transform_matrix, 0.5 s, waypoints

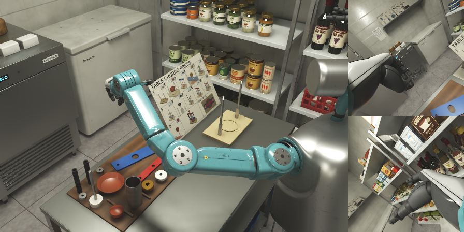R 499 -316 547, 86 50 3, 50 -86 -2, 96, tips 15 -12 123, 21 106 124, 4 106 125. L 559 602 338, 29 -7 -95, -92 -28 -26, 14, tips 15 -32 124, 24 -62 126, 6 -61 125. Base. Camera -437 817 991, 74 -33 -59, -41 -91 0
right matrix: -0.017 0.502 0.864 0.499 -0.034 -0.864 0.502 -0.316 0.999 -0.021 0.032 0.547; gripper: 0.096; thumb: 0.015 -0.012 0.123; index: 0.021 0.106 0.124; middle: 0.004 0.106 0.125
left matrix: 0.249 -0.924 0.291 0.559 -0.958 -0.280 -0.068 0.602 0.144 -0.262 -0.954 0.338; gripper: 0.014; thumb: 0.015 -0.032 0.124; index: 0.024 -0.062 0.126; middle: 0.006 -0.061 0.125
base: 0.000 0.000 0.000

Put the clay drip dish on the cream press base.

right matrix: -0.017 0.502 0.865 0.499 -0.034 -0.865 0.501 -0.316 0.999 -0.021 0.031 0.547
left matrix: 0.276 -0.950 0.148 0.482 -0.952 -0.249 0.176 0.719 -0.130 -0.189 -0.973 0.251; thumb: 0.015 -0.033 0.124; index: 0.024 -0.061 0.125
